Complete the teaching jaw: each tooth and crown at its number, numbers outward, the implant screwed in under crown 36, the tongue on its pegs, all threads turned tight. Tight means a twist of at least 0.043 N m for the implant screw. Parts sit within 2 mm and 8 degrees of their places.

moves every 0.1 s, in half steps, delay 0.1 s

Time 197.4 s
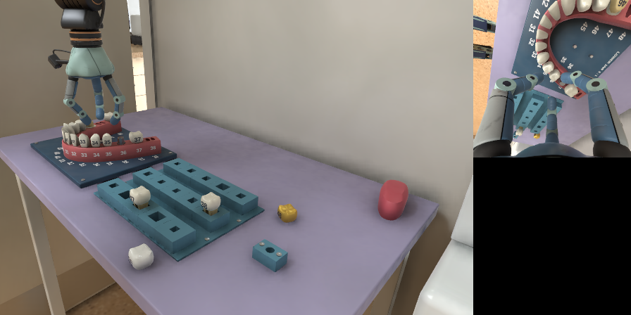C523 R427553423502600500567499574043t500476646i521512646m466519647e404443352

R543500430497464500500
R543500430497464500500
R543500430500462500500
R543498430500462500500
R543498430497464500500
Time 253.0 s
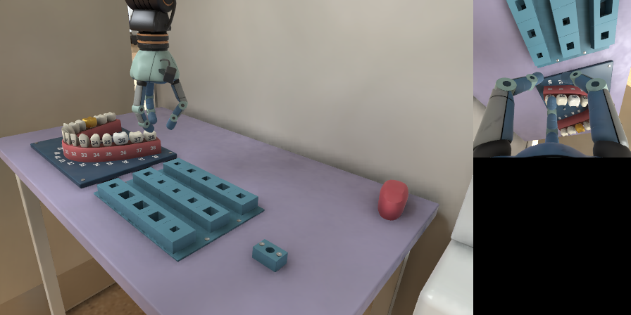C523 R460551417500600500400500500043t500475647i521512646m466519647e432447346

B502495500
B502495500
B502494500
B502494499
B503493499
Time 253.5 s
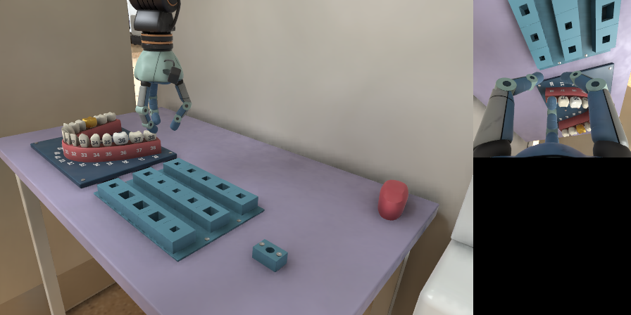C523 R462552416500600500400500500043t500475647i521512646m466519647e435447345

B503492500
B503492500
B503491500
B503491500
B503491500
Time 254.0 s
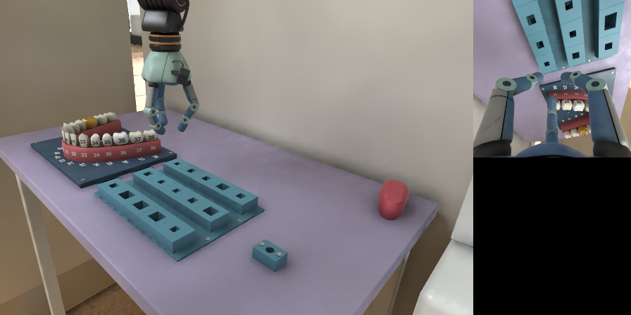C523 R467552414500600500400500501043t500475647i521512646m466519647e440447343

B503491500
B504490500
B504490499
B504489499
B503490500
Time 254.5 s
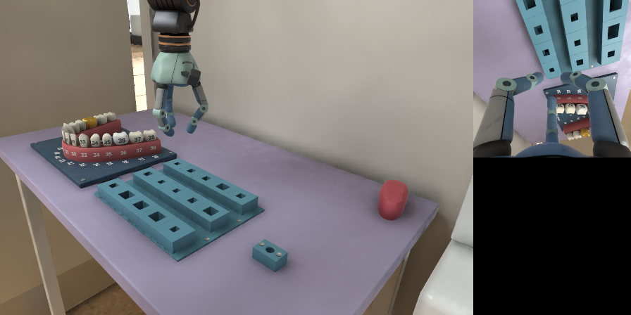C523 R472552411500600500400500501043t500475647i521512646m466519647e445447341

B503490500
B503490500
B504490500
B504491500
B503491500
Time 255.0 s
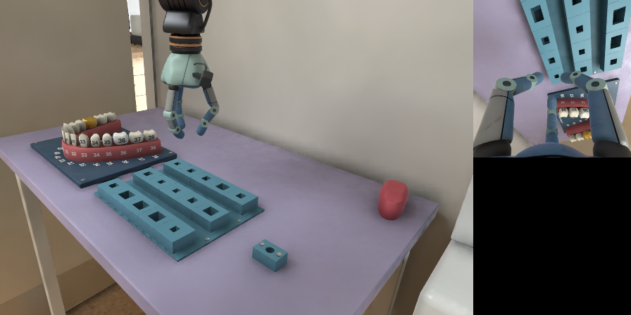C523 R478552409500600500400500501043t500475647i521512646m466519647e450447338

B503492499
B502492499
B502493500
B502493500
B502494500
